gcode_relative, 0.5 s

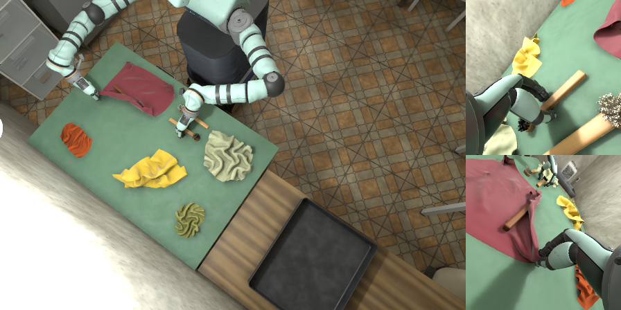R 719 -157 26, 0 0 -100, 21 98 0, 0, tips 9 35 105, 18 37 104, 5 44 106. L 622 247 13, 0 0 -100, -100 0 0, 29, tips 13 -18 104, 18 -60 105, 4 -60 105. Base. Camera 847 667 1245, -20 -15 -97, -57 82 -1

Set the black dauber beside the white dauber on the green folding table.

T2 G91 G1 X-0.5 Y-0.7 Z7.7 A0.0 B0.0 C0.0 S31.6
T2 M100 (thumb) 0.0 -1.2 0.4
